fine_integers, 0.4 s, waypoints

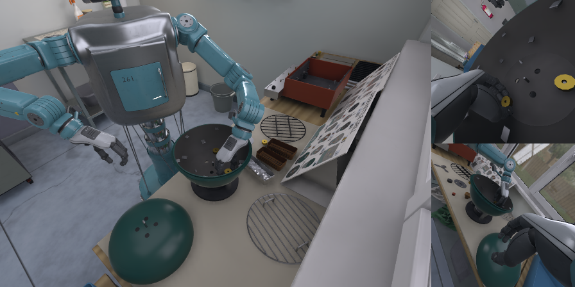R 479 -139 1003, 6 8 -99, 54 84 10, 33, tips 15 23 124, 23 71 125, 7 71 125. L 583 200 903, 5 5 -100, -38 92 3, 23, tips 14 -28 124, 23 -66 125, 6 -67 124. Base. Camera 1033 8 1492, -69 23 -68, 37 93 -5
47939,-13925,100250,8793,29820,1502,3308,1459,2285,12411,2333,7088,12528,693,7099,12487,58297,19972,90307,-5998,30253,577,2310,1386,-2828,12381,2337,-6609,12463,588,-6667,12448,0,0,0

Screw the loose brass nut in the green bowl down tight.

47929,-13917,100254,8792,29815,1492,3277,1469,2277,12413,2326,7118,12526,691,7105,12484,58058,19832,90941,-18503,24617,66,2670,1475,-2614,12387,2328,-6763,12463,582,-6778,12417,0,8,2
